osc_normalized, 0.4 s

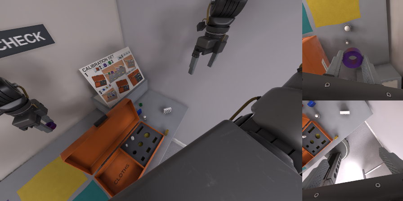R 358 -432 477, 0 0 -100, 0 -100 0, 110. L 540 252 292, 1 0 -100, 100 -2 1, 39. Base. Head -30 48. Camera 118 -39 707, 58 -33 -74, -50 -87 0

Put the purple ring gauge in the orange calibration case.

[0.000, 0.000, 0.000, 0.000, 0.000, 0.000, -1.00, -0.256, -0.340, 0.159, 0.002, -0.008, -0.382, 0.99, 0.000, 0.000, 0.000, 0.000, 0.000]
